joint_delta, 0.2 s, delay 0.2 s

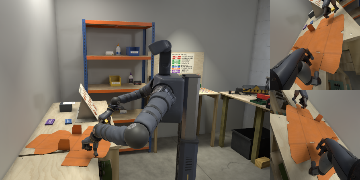R joints 39 60 -60 117 61 -43 2, 466 -169 25, 7 8 -99, 64 76 11, 28, tips 16 17 106, 16 77 107, 7 43 74, -10 41 66, -21 39 60. L joints 54 69 -80 120 59 -34 11, 456 198 25, 7 -7 -99, -69 72 -10, 28, tips 16 -17 107, 16 -76 108, 6 -43 75, -10 -40 67, -21 -40 59. Torso joints 718. Base. Camera 145 1227 607, 7 -98 -20, -100 -7 1

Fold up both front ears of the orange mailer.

R475479488471470526494499t500500499m500500500r500500500l500500500 L466477494474454524516501t500500500i500500500m500500500r500500500l500500500 B500500500
